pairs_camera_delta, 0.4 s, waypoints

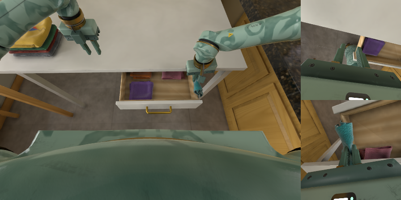R 229 -107 561, 18 36 92, -98 8 16, 9. L -243 -209 480, 0 36 93, 100 -2 0, 32. Base. Head 0 69. Camera 1292, 0 -36 -93

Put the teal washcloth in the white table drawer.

R: position x=-89 y=+28 z=+70 rotation rx=-0.2 ry=+20.1 rz=-7.9 grip=-4 | L: position x=+0 y=+0 z=+0 | base forward=+0 left=+0 turn_left=+0.0
